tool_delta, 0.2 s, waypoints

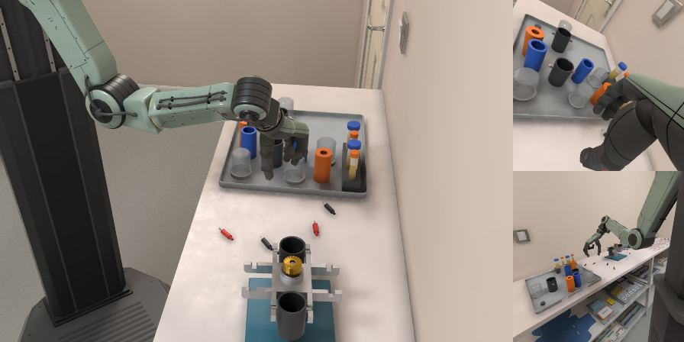R 57 749 1064, 0 100 -1, 64 1 77, 62, tips 19 16 149, 31 97 150, 8 97 149, -13 48 80. Base. Camera 883, 0 58 81, 100 0 0

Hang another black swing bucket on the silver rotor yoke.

R536540504499500494501t500500500i500500500m500500500r500500500
